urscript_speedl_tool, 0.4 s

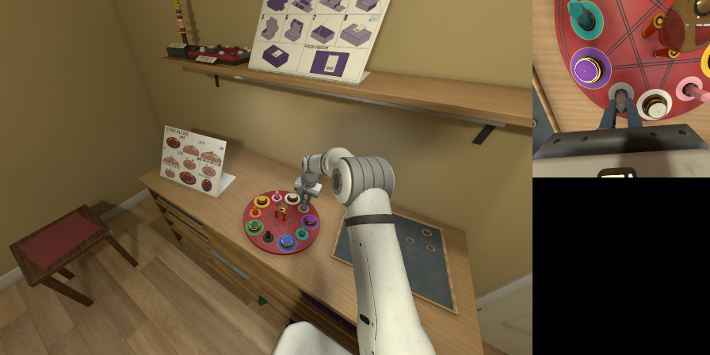R 184 676 607, 0 100 1, -87 0 49, 17. Base. Camera 743, 0 65 76, 100 0 0

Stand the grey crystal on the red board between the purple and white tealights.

speedl(in_tool([0.001, 0.000, 0.022, 0.00, 0.00, 0.00]), a=5)
rq_move(255)
set_base([0.000, 0.000, 0.000])
